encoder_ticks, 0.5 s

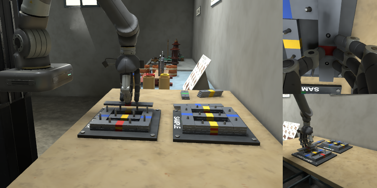R joints 27 18 30 131 -26 40 -87, 453 0 77, 0 0 -100, 0 100 0, 15, tips 0 -22 176, 30 17 178, 0 17 178, -30 17 178. Torso joints 771. Base. Camera 633 -977 334, -13 96 -24, 99 13 -1
2359,2249,2386,3536,1758,2507,1059,15,0,-22,176,30,17,178,0,17,178,-30,17,178,771,0,0,2048

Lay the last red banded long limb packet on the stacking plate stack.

2339,2279,2367,3540,1737,2470,1097,0,0,1,167,30,5,173,0,5,174,-30,4,174,771,0,0,2048
